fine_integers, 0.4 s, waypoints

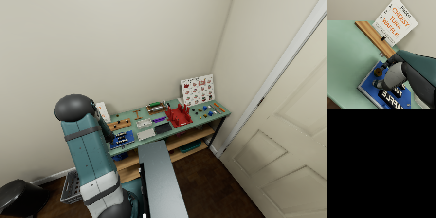R 187 -475 38, 0 0 -100, 23 -97 0, 18, tips 15 25 125, 15 74 126, 7 43 74. Base. Head -105 41. Camera -81 90 797, -20 -72 -66, -97 26 0
18693,-47507,3823,31161,3590,5,1839,1510,2529,12457,1525,7404,12628,652,4333,7362,0,0,0,-18343,7206

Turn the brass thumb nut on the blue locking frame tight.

18830,-49911,3748,31169,3464,30,1459,1491,2490,12457,1500,6762,12547,651,4334,7340,-20,0,-7,-18340,7206
